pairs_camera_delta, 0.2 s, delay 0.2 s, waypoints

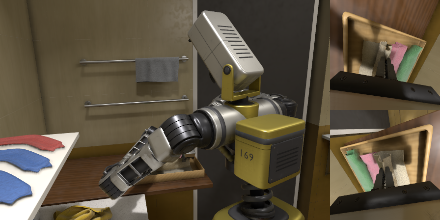R 94 244 1173, -10 72 69, 17 70 -70, 4. L -72 253 1146, -12 71 69, -16 -70 69, 4. Base. Camera 571, -3 -97 -23

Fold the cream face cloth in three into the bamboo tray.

R: position x=+3 y=+14 z=-10 rotation rx=-1.5 ry=+0.2 rz=-0.5 grip=+1 | L: position x=+3 y=+14 z=-10 rotation rx=-1.5 ry=+0.2 rz=-0.5 grip=+1 | base forward=+0 left=+0 turn_left=+0.0
